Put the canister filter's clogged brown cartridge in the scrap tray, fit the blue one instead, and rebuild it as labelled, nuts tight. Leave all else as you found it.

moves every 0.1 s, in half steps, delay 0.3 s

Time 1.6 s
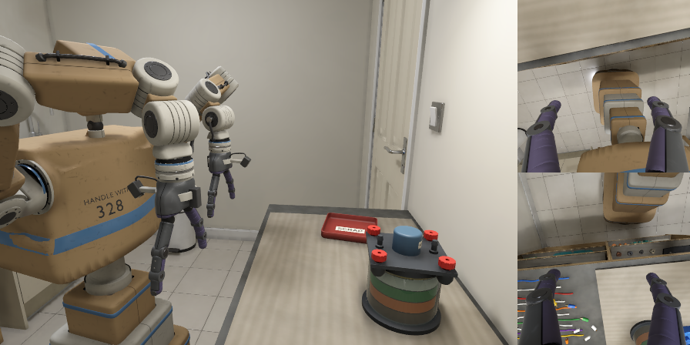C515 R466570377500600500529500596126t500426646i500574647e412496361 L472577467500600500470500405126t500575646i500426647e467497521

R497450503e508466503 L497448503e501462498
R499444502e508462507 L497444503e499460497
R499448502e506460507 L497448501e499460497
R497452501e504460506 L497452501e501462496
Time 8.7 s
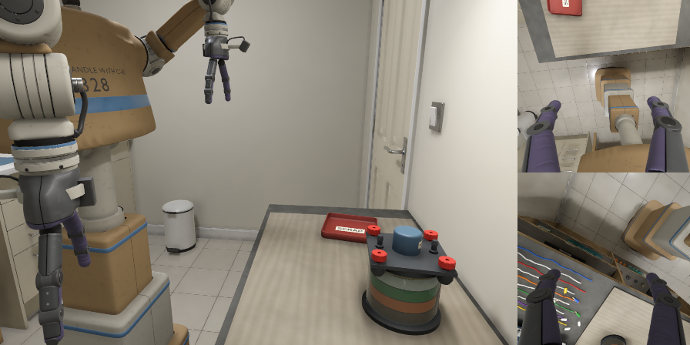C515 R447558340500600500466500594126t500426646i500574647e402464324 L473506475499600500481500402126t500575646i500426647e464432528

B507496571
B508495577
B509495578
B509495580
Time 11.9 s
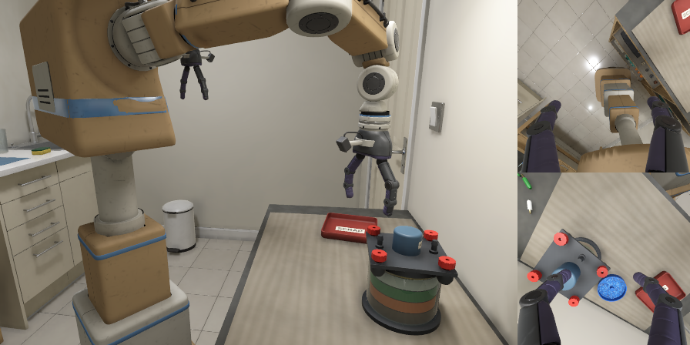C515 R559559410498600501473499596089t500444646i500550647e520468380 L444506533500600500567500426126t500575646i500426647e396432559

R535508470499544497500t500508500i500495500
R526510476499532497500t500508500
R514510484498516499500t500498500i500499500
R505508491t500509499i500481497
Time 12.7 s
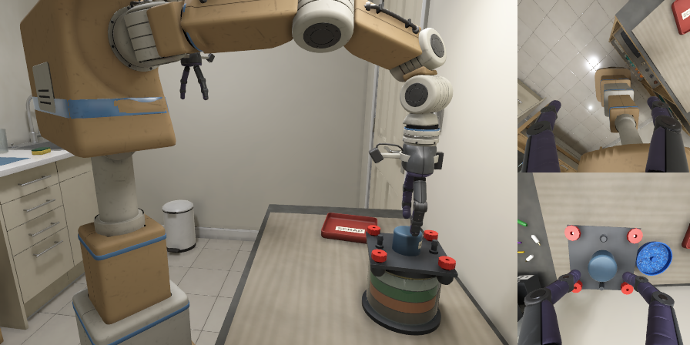C515 R572564399499600500523500597052t500462646i500530646e523472388 L444506533500600500567500426126t500575646i500426647e396433558

hold
hold
hold
Rt500499500
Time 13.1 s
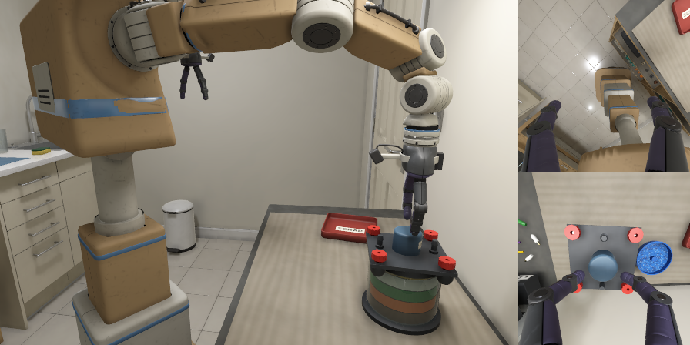C515 R572564399500600500524500597057t500462646i500536647e523472387 L444506533500600500567500426126t500575646i500426647e396433558

hold
hold
hold
R494496500
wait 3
R491512501
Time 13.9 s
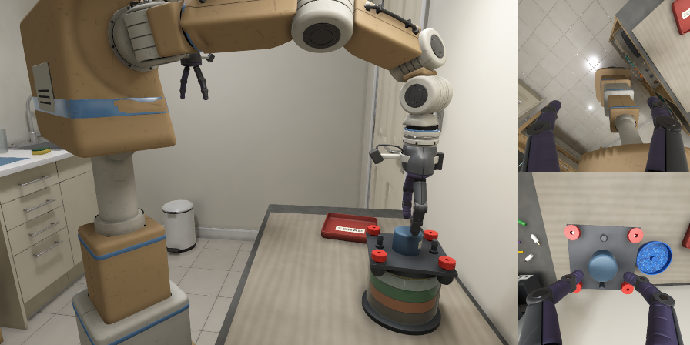C515 R572564399500600500523500597060t500461646i500538647e523472387 L444506533500600500567500426126t500575646i500426647e396433558

R489528500e502528505
R492536499e501534509
R492534497
R494528500
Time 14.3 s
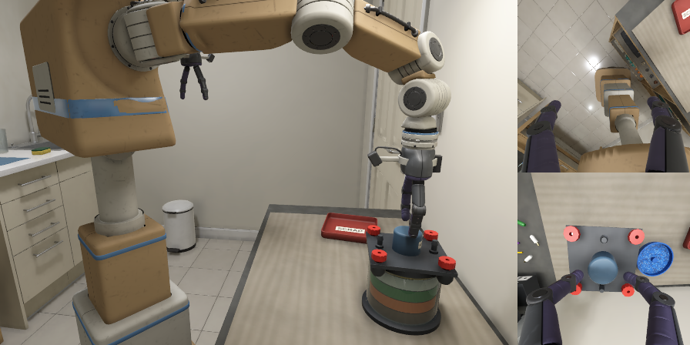C515 R572567399500600500523500597060t500461646i500538647e523475387 L443506533500600500567500426126t500575646i500426647e396432558

R494518500t500505500i500495500
R496508500
Rt500505500i500495500
Rt500505500i500495500
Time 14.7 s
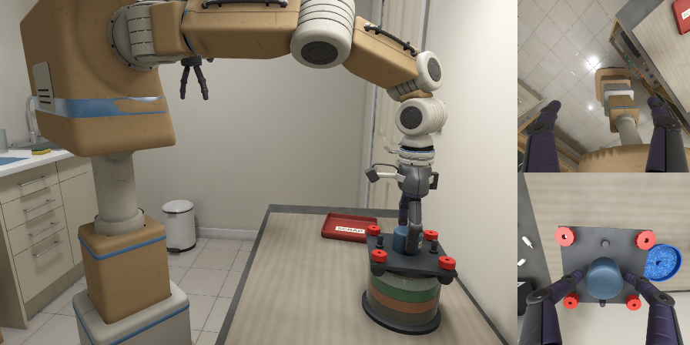C515 R571574399499600500524500597058t500462646i500537647e523479388 L444506533500600500567500426126t500575646i500426647e396432559

R496496500t500505500i500495500
Rt500500501i500499500
Rt500516496i500475493
Rt500533487i500454478
Rt500543477i500442462
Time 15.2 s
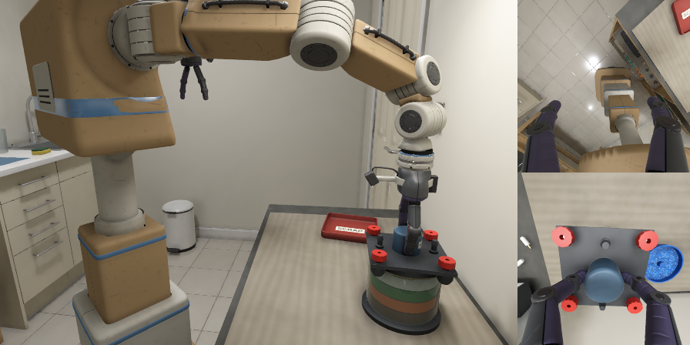C515 R571575399500600500524500597045t500469646i500530647e523479388 L444506533500600500567500426126t500575646i500426647e396432559

Rt500542478i500443463
Rt500543478i500442462
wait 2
R494480504
R488468510
R471468526
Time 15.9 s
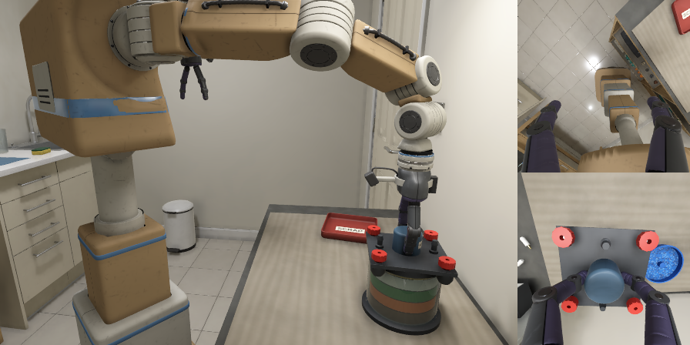C515 R571575399500600501524500597043t500471645i500530646e523479388 L444506533500600500567500426126t500575646i500426647e396432559

R453474540
R441470549
R440474552
R445482550
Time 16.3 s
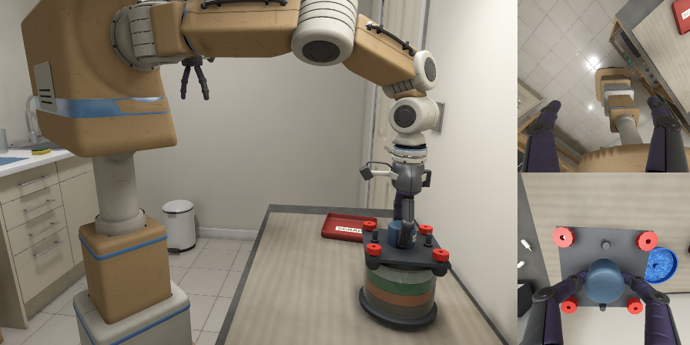C515 R567572403500600500523500597043t500471645i500530646e522477383 L444506533499600500567500426126t500575646i500426647e395432559

R451490546
R456490539
R462492535
R471500526
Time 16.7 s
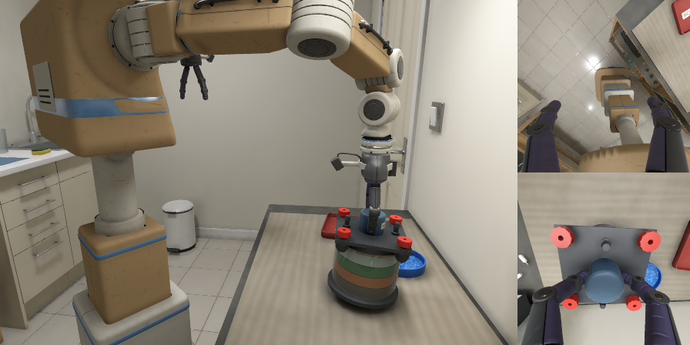C515 R555570414500600500524500597043t500471645i500530646e521476380 L444506533500600500567500426126t500575646i500426647e395432559

R479508516
R489508507
R496502500500500500500
R498498499
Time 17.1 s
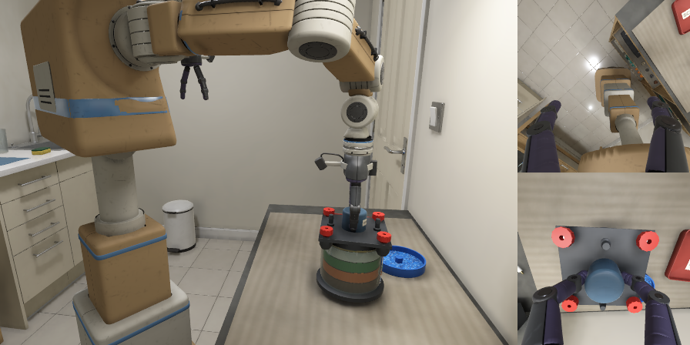C515 R550573420500600500524500597043t500471645i500530646e521478382 L444506533500600500567500426126t500575646i500426647e396432559

hold
hold
hold
hold
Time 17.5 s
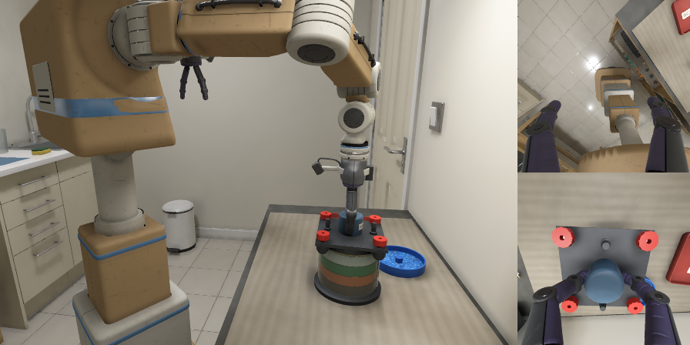C515 R549575420500600500523500597043t500471645i500530646e521478382 L444506533500600500567500426126t500575646i500426647e396432559

R496486500500500500500
hold
R496488500
hold
R496486500
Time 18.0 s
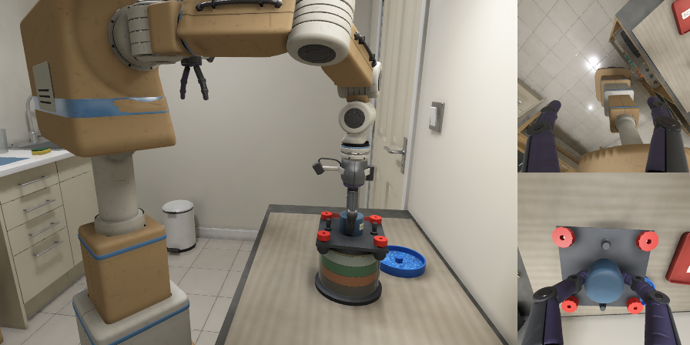C515 R549574420500600501524499597043t500471645i500530646e521478382 L444506533499600500567500426126t500575646i500426647e396432559

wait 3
Rt500540480i500443464
R497500501t500521493i500468488
R497502501t500499500i500500501
R497500501498500499500t500498500i500502500
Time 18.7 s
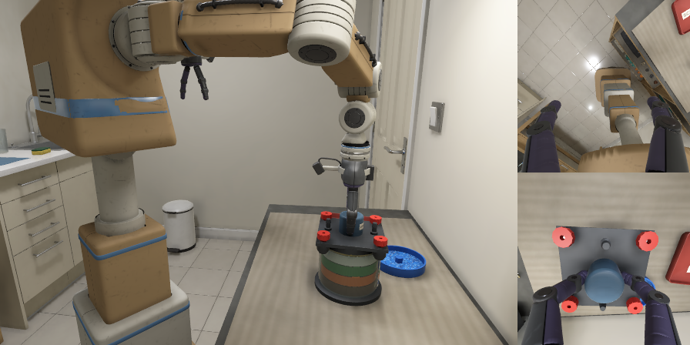C515 R549574420500600501524499597043t500471645i500530646e521478382 L444506533500600500567500426126t500575646i500426647e396432559

R498496499t500497500i500505500
R498476499t500495500i500508500
R496454499500504500500t500494500
R492442497500520500500i500504500
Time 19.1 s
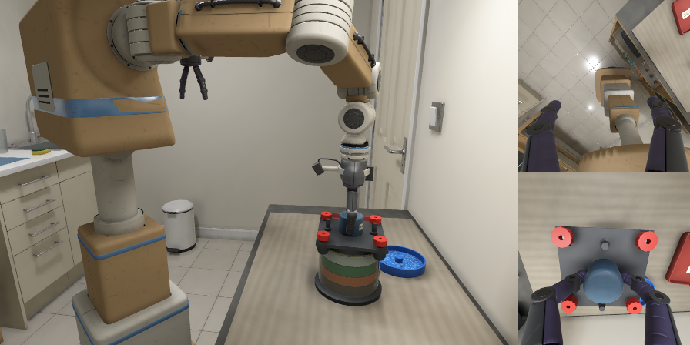C515 R549575420500600500523500597049t500467645i500532647e522478383 L443506533500600500567500426126t500575646i500426647e396432558

R489440494500538500500t500498501i500501500e495476490 Le503500497
R477450487500554500500e490478486
R465464480499570502500t500506501i500494500 Le505502498
R449482470499584502500t500512500i500488500e480502463 Le504506495
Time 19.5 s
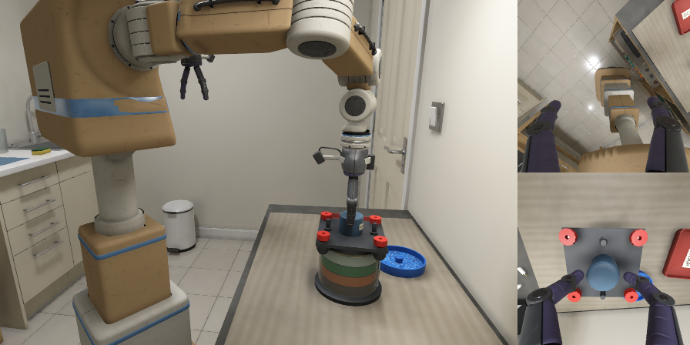C515 R549565420500600500533500594061t500461645i500538647e520474379 L444506533500600500567500426126t500575646i500426647e396432558

R441496463497594501500t500512500i500488500
R440504465499594502500t500505500i500496500
R447516470499584502500t500512496i500483495
R468524484500556500500t500504500i500495500
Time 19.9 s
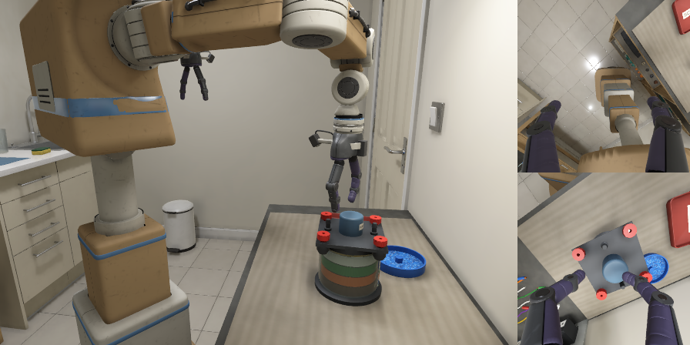C515 R541560415500600500577500563046t500469646i500531647e516474370 L444506533499600500567500426126t500575646i500426647e396433558

R484530492500528500500t500515496i500480494
R492524499t500498501i500502501
R496514500500502500500i500505502
R496506499t500493502
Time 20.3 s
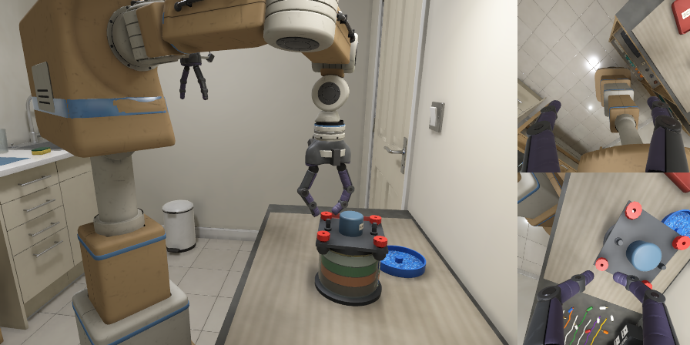C515 R533564410500600500598500517025t500478645i500520645e512477366 L443506533500600500567500426126t500575646i500426647e396433558

hold
hold
hold
hold
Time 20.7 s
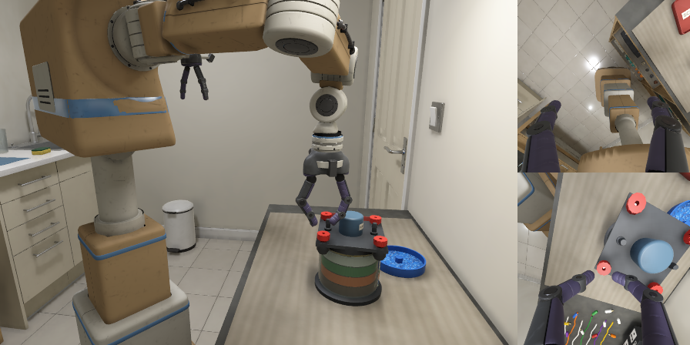C515 R533568410500600500599500515029t500477646i500522647e513477366 L444506533500600500567500426126t500575646i500426647e396433558

hold
R497498501
hold
hold
hold
R497496501
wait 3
R496514499
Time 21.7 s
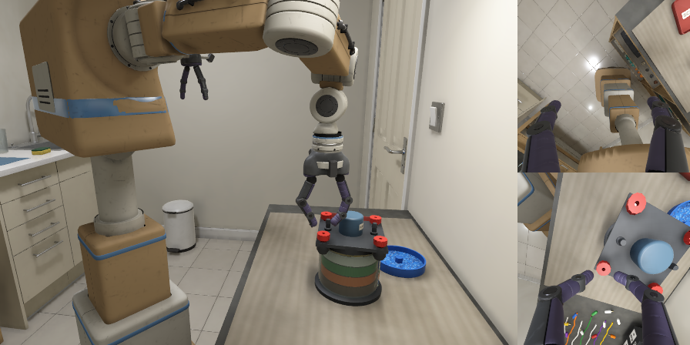C515 R533568410500600500599500515030t500477646i500523647e513477366 L444506533500600500567500426126t500575646i500426647e396433558

R496530499
R497530501
R497522501t500504500i500494500
R496512500
Rt500504500
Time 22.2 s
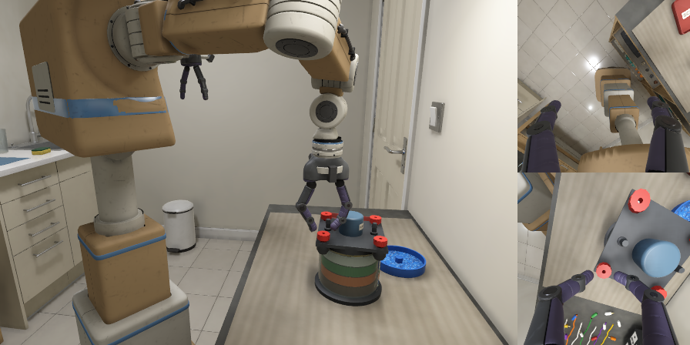C515 R533572410500600500599500515030t500477646i500523647e514478367 L443506533500600500567500426126t500575646i500426647e396433558

Rt500504500i500494499
Rt500504500i500499499
Rt500503499i500493498
R497496501500496500500t500509496i500483493
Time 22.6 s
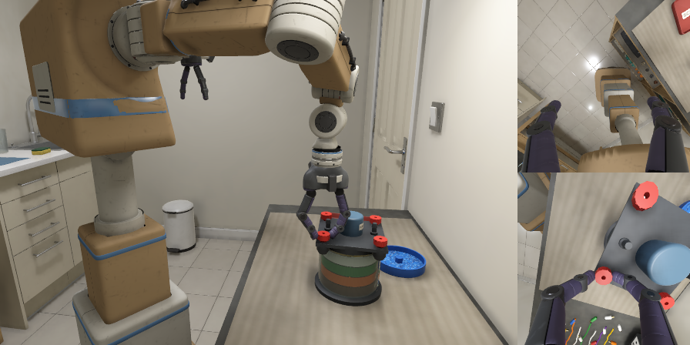C515 R533575410500600500599500515021t500481646i500518647e514479368 L443506533500600500567500426126t500575646i500426647e396433558

R497496501500482500500t500515493i500474488
R497496501500464500500t500516493i500474488
R497496501500436500500t500516493i500474488
R496494500500408500500
R496494499500394500500e504492501
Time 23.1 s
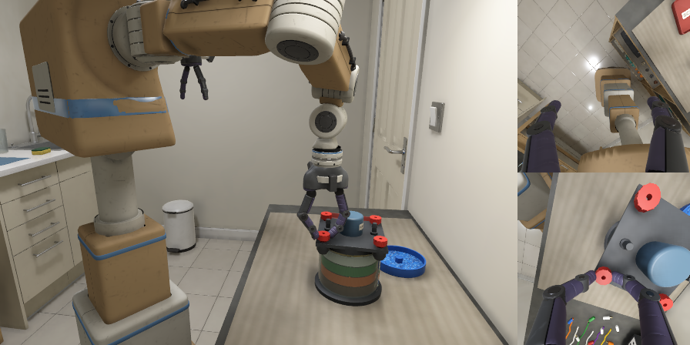C515 R533575410500600500597500524018t500482645i500517646e514479368 L444506533500600500567500426126t500575646i500426647e396433558

R498496499501390498500
R497496501501392498500
R497494501500390500500
R498494499500390500500
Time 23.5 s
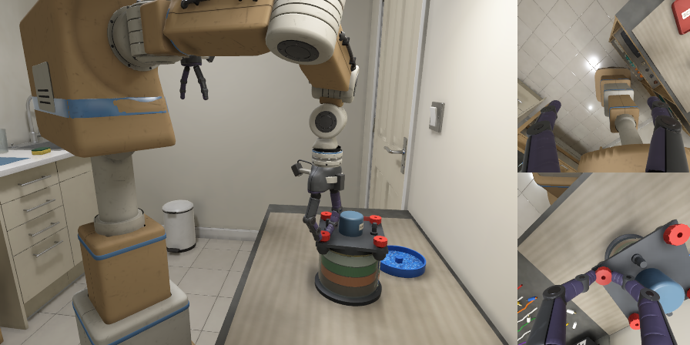C515 R533575410500600500561501580018t500482645i500516646e514478368 L444506533500600500567500426126t500575646i500426647e396433559

R498496499500390500500
R497494501501392498500
R497494501501392498500
R497496501501388498500e505492504
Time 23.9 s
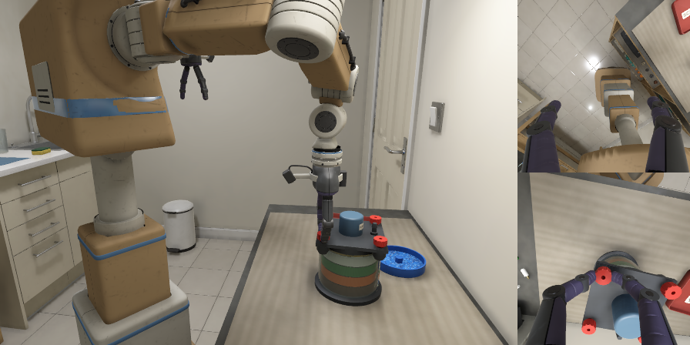C515 R533575410500600500483500598018t500482645i500516646e514478368 L444506533500600500567500426126t500575646i500426647e396433558

R497494501500390500500
R497494501500390500500
R497494501501392498500
R497494501501390498500
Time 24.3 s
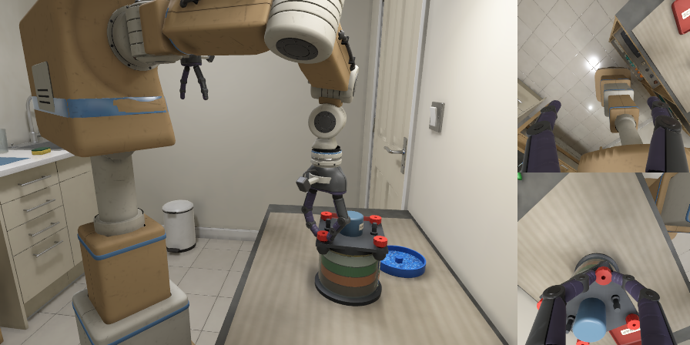C515 R533575410500600500417500555018t500482645i500516646e514477368 L444506533500600500567500426126t500575646i500426647e396432559

R497494501501388498500
R497494501500390500500
R497494501500392500500
R497494501501390498500
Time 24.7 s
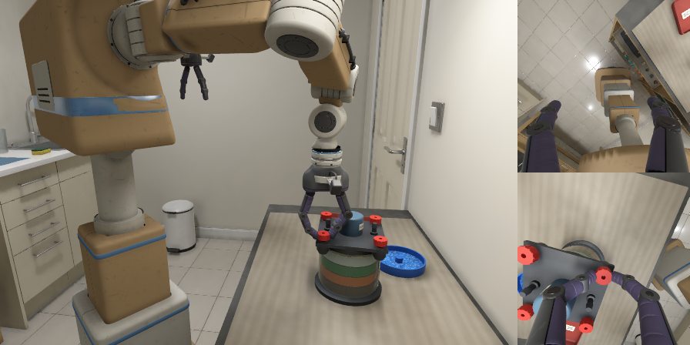C515 R533575410500600500403500478018t500482645i500516646e514478368 L444506533500600500567500426126t500575646i500426647e396432559

R497494501501392498500
R497494503500390500500
R497494503500392500500
R497494501501392498500
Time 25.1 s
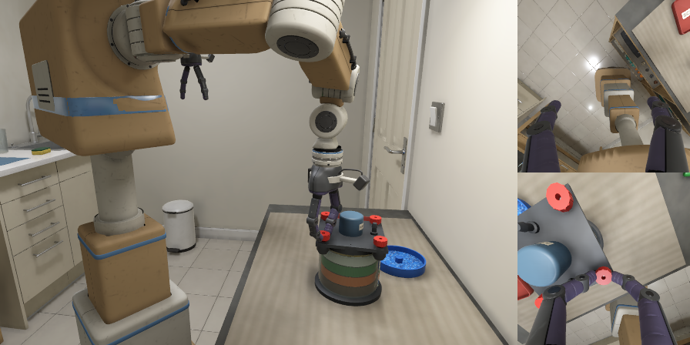C515 R533575410500600500449500414018t500482645i500517646e514478368 L444506533500600500567500426126t500575646i500426647e396432559

R497494501501398498500
R496494500500434500500
hold
R497496501500496500500
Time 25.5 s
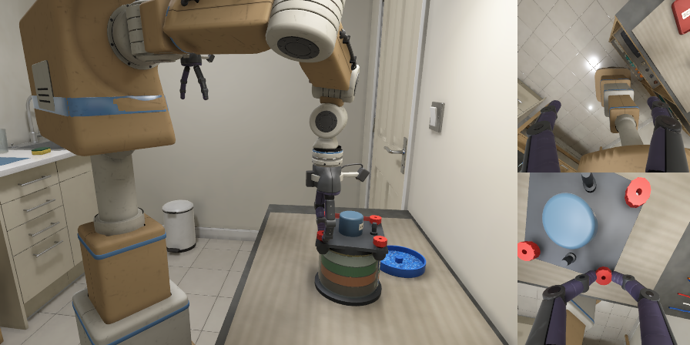C515 R533575410500600500526500403018t500482645i500517646e514478368 L444506533500600500567500426126t500575646i500426647e396432559

hold
R496494500
hold
Rt500513495i500481492
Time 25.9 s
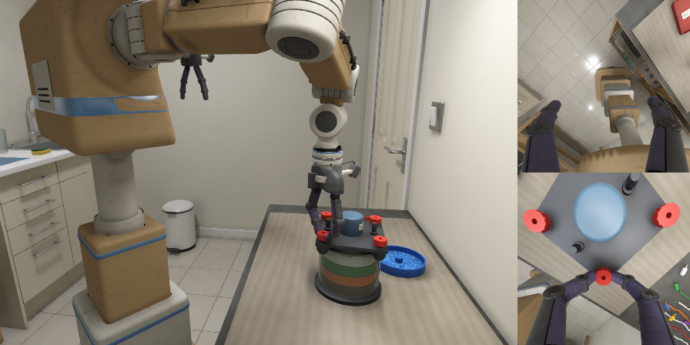C515 R533575410500600500544500410018t500482645i500517646e514478368 L443506533500600500567500426126t500575646i500426647e396432559

Rt500504499i500493498
R496494500500504500500t500499500i500501500
R498496499500514500500t500497500i500503500
R498496499500528500500t500496500i500503500
R496496499500560500500
R496496499500590500500t500499500i500503500
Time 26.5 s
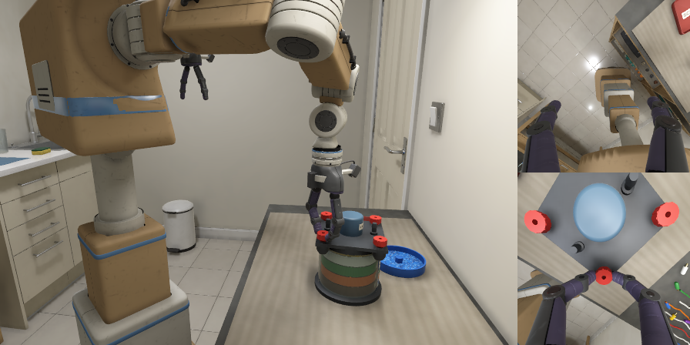C515 R533575410500600500540500408022t500480646i500519647e514478368 L443506533500600500567500426126t500575646i500426647e396432559

R496498500500602500500t500499500e503496503 Le501500496
R496498500500606500500
R497496501500608500500
R498496499500606500500
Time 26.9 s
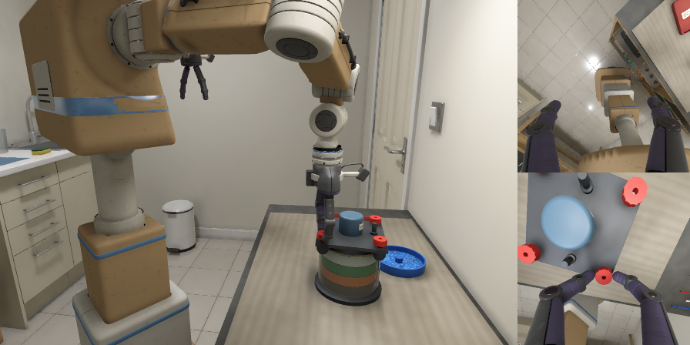C515 R533575410500600500484500401028t500478646i500522647e514478368 L444506533500600500567500426126t500575646i500426647e396432559

R498496499500606500500
R496496500500606500500
R496498500499606502500
R497498501500608500500
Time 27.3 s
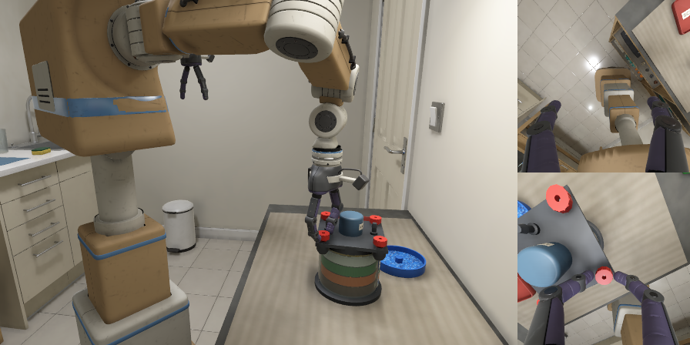C515 R533575410500600501418501443029t500477646i500523647e514478367 L444506533500600500567500426126t500575646i500426647e396432558

R496496499500608500500t500499500e504496506 Le503502497
R496496499500608500500
R497496501500606500500
R497496501499606502500
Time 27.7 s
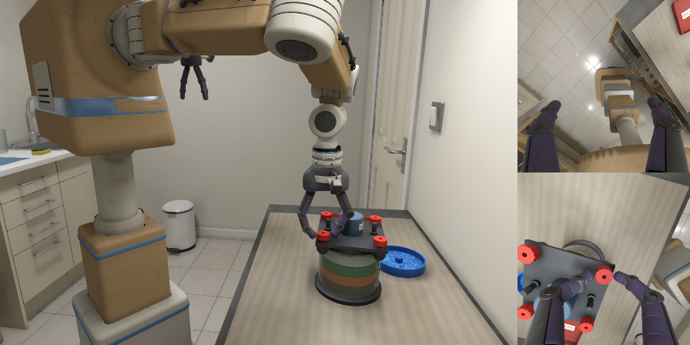C515 R533575410500600500402500519029t500477646i500523647e514478367 L444506533500600500567500426126t500575646i500426647e396432558

R498496499499608502500
R497496501500606500500
R496498500500604500500
R496498500500608500500
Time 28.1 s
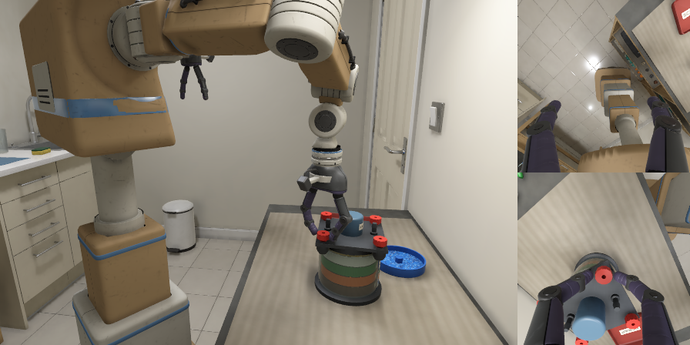C515 R533575410500600500445500584030t500476646i500523647e514478368 L444506533500600500567500426126t500575646i500426647e396432558

R496496499500608500500
R498496499500606500500
R497496501500606500500e505498504
R497496501500604500500t500505500i500494500
